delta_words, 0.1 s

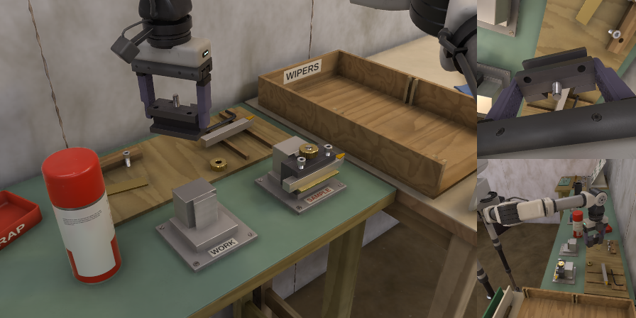R -104 338 647, 0 100 1, -93 -1 37, 84. Base. Camera 1267, -1 55 84, 100 2 0

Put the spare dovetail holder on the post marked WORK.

R right 20 up 1 near 55 ccw 22 close 10 B500500500
